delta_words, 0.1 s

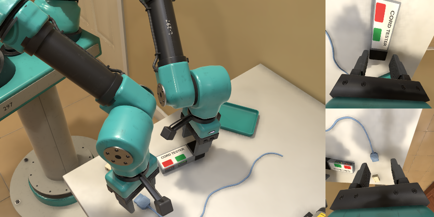R -50 637 365, 6 100 1, -66 5 -75, 52. L 88 680 543, -8 100 0, -44 -3 90, 52. Camera 731, 0 72 69, 100 -1 0

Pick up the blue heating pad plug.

R right 0 L down 3 near 3 tipright 4 open 18
